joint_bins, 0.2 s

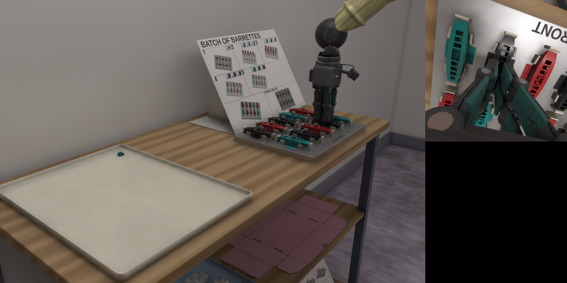R joints 160 57 -16 113 -69 -46 22, 546 -599 57, 1 0 -100, 9 100 0, 8. Torso joints 598. Base. Camera 157 535 411, 53 -77 -35, -82 -57 -1

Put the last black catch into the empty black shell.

127 128 128 127 129 128 127 0 128 128 128 128
